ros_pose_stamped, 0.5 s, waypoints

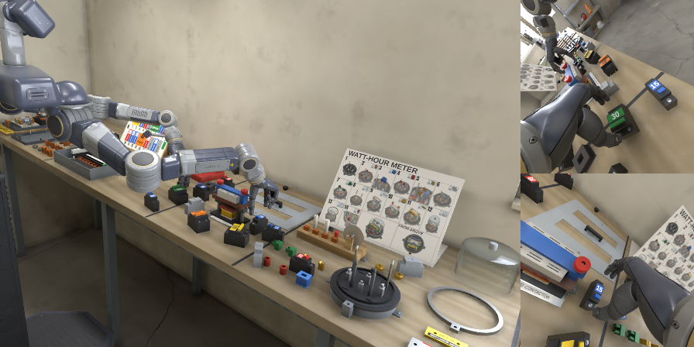R 508 -622 91, -1 0 -100, 100 -2 -1, 71, tips 15 3 124, 24 89 125, 6 89 125, -10 41 66, -21 39 59. L 465 -251 91, 0 0 -100, 22 97 0, 71, tips 15 -4 124, 23 -91 126, 6 -89 125, -10 -40 66, -21 -39 60. Base. Camera -471 -1333 658, 76 56 -34, 62 -78 9
right_pose: {position: {x: 0.5079, y: -0.6224, z: 0.0908}, orientation: {x: -0.713, y: -0.701, z: 0.002, w: 0.002}}
right_gripper: {position: 0.0708}
right_thumb: {thumb_x: 0.0151, thumb_y: 0.0034, thumb_z: 0.1245}
right_index: {index_x: 0.0239, index_y: 0.0891, index_z: 0.1254}
right_middle: {middle_x: 0.0062, middle_y: 0.0894, middle_z: 0.1252}
right_ring: {ring_x: -0.0097, ring_y: 0.0405, ring_z: 0.0657}
right_little: {little_x: -0.0214, little_y: 0.0391, little_z: 0.0594}
left_pose: {position: {x: 0.4650, y: -0.2515, z: 0.0909}, orientation: {x: 0.113, y: 0.994, z: -0.001, w: 0.002}}
left_gripper: {position: 0.0712}
left_thumb: {thumb_x: 0.0154, thumb_y: -0.0038, thumb_z: 0.1243}
left_index: {index_x: 0.0234, index_y: -0.0906, index_z: 0.1256}
left_middle: {middle_x: 0.0065, middle_y: -0.0894, middle_z: 0.1251}
left_ring: {ring_x: -0.0097, ring_y: -0.0402, ring_z: 0.0660}
left_little: {little_x: -0.0210, little_y: -0.0393, little_z: 0.0598}
base: {forward: 0.0000, left: 0.0000, turn_left: 0.000}

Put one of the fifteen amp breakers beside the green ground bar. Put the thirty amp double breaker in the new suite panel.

right_pose: {position: {x: 0.5083, y: -0.6241, z: 0.0558}, orientation: {x: -0.713, y: -0.702, z: 0.000, w: 0.002}}
right_gripper: {position: 0.0548}
right_thumb: {thumb_x: 0.0151, thumb_y: 0.0108, thumb_z: 0.1245}
right_index: {index_x: 0.0239, index_y: 0.0793, index_z: 0.1254}
right_middle: {middle_x: 0.0062, middle_y: 0.0797, middle_z: 0.1253}
right_ring: {ring_x: -0.0097, ring_y: 0.0407, ring_z: 0.0655}
right_little: {little_x: -0.0209, little_y: 0.0392, little_z: 0.0586}
left_pose: {position: {x: 0.4658, y: -0.2516, z: 0.0558}, orientation: {x: 0.111, y: 0.994, z: 0.001, w: -0.002}}
left_gripper: {position: 0.0547}
left_thumb: {thumb_x: 0.0155, thumb_y: -0.0118, thumb_z: 0.1244}
left_index: {index_x: 0.0234, index_y: -0.0828, index_z: 0.1256}
left_middle: {middle_x: 0.0065, middle_y: -0.0797, middle_z: 0.1251}
left_little: {little_x: -0.0216, little_y: -0.0392, little_z: 0.0593}
base: {forward: 0.0000, left: -0.0002, turn_left: 0.000}
